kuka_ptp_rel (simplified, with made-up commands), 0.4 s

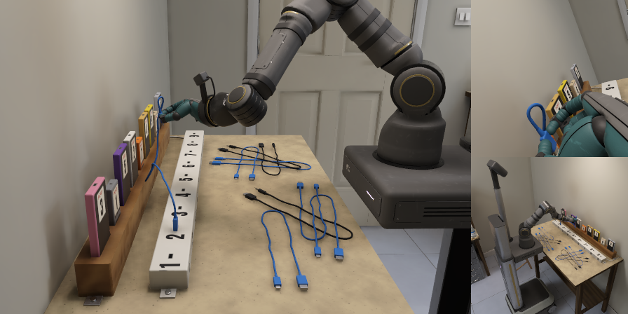R joints 26 41 45 112 54 -74 32, 607 -22 1012, 94 -1 -33, -1 -100 0, 1, tips 14 30 90, 16 50 91, 5 37 52. Torso joints 563. Base. Camera 484 907 1243, -4 -94 -33, -100 4 1

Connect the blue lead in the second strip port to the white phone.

PTP_REL {A1 -5.33, A2 6.62, A3 -1.65, A4 -8.81, A5 -2.20, A6 -3.34, A7 2.68}
GRIP(0.0)
SET_thumb({thumb_x 2.6, thumb_y 10.0, thumb_z -8.0})
SET_index({index_x 2.2, index_y -10.1, index_z -8.3})
SET_middle({middle_x 0.0, middle_y 0.0, middle_z 1.1})
